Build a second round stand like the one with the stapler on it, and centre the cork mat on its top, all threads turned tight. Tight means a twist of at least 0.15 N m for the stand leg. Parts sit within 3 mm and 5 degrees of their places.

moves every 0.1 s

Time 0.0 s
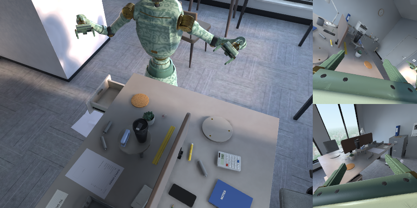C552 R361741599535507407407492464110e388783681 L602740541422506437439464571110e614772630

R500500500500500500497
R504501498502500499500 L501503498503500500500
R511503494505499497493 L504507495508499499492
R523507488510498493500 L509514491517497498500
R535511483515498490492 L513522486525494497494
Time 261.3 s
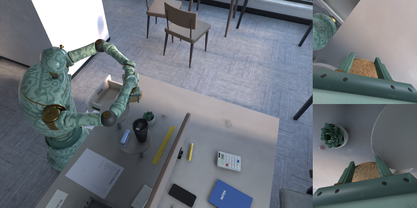C552 R456793479501600499401501487057e430746415 L448795515500600502599500514057e396736565

R468496471501500501500 L471495462
R467498470e495508463 L469497461
R466498470501499501500 L468497461
R467499470 L469497462
R469499472 L471497463
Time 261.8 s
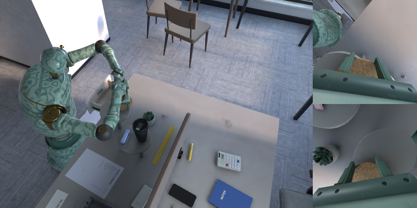C552 R439793461501600499401501487057e427749394 L431794497500600502599500514057e397735561

R471499475 L473498466
R476499480 L478498471
R481499485 L483498477
R486500491 L488498482
R490500496 L492498487
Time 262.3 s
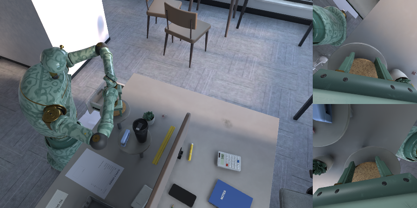C552 R430793451501600499401501487057e422750382 L422795487499600502599500514057e399735555

R494499500
L499497494497500499500
hold
hold
R498502504 L499501496
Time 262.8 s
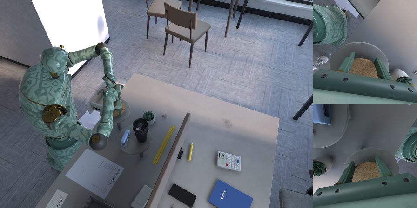C552 R429793450500600498401500487057e421750381 L421794486499600501599500514057e399736555

R497505505 L498504497
R496508505 L498507498
R496510505 L498508497
R497510505 L499506497
R498508505 L500503496
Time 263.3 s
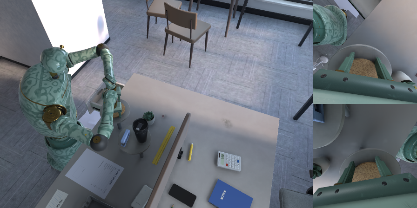C552 R428798451500600498401500487057e421753381 L420799487499600501599501514057e400738556

R498505504
R498503504
hold
hold
R499500503 L501498497
R499500502 L500498498
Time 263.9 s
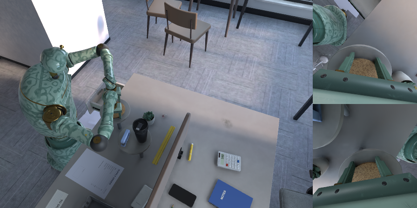C552 R428799451500600498401500487057e421754381 L420799487500600501599500514057e400739556

R499500500 L500499500
R499499498 L500498502
R499496497 L499494503
R500490495501500500510 L498489505500500500511
R501477491 L498477509
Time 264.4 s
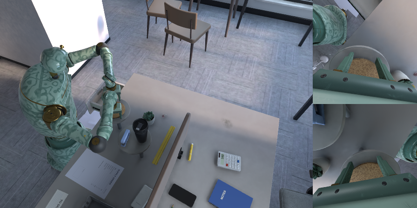C552 R428796449500600500401500486067e420753379 L420796489500600500599500514068e399737558

R501465488500500500516 L498464512500500500521
R501455487 L498454513
R501452487499500500507 L497452513500500500507
R501460489 L498459511
R500473492 L499472507
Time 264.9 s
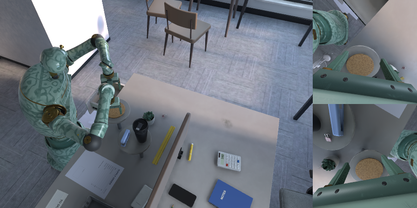C552 R429775443500600500401500486090e417740375 L419775495500600500599500514090e393724563

R501486496 L500486503
hold
L499499500
hold
hold
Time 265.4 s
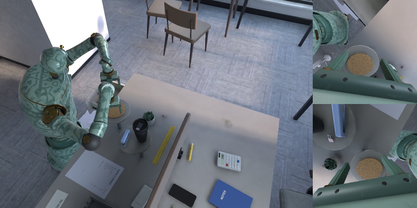C552 R429772442500600500401500486090e416738375 L419771496500600500599500514090e392722563

hold
hold
hold
hold
hold
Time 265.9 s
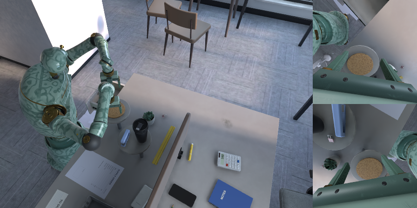C552 R429772442500600500401500486090e416738375 L419771496500600500599500514090e392722563

done
